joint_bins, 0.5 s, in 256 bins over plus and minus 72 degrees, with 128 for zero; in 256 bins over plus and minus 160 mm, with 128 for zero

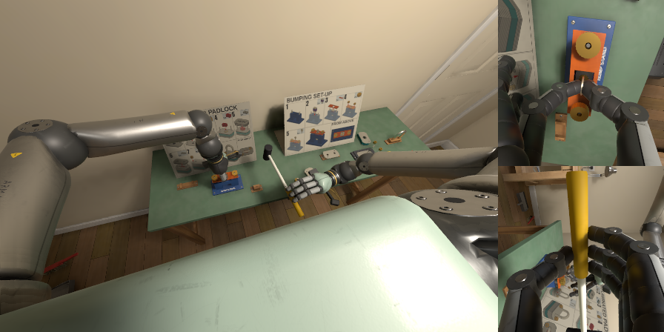R joints 39 81 -91 104 -20 65 18, 288 -236 1032, -11 99 -9, -4 9 100, 12, tips 0 -16 145, 23 15 146, 0 14 146, -23 13 146. L joints 82 13 -103 94 -69 -13 169, 484 -15 966, 8 -9 -99, -100 1 -8, 0, tips 0 8 144, 23 -77 145, 0 -4 145, -23 -77 145. Torso joints 889. Base. Head -16 58. Camera 119 -22 1600, 50 -15 -85, -28 -96 0

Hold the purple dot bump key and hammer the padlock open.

128 128 128 128 128 128 128 0 128 128 128 128 128 128 128 128 128 128 128 128 128 128 128 128 128 128 128 0 128 128 128 128 128 128 128 128 128 128 128 128 128 128 128 128 128 128
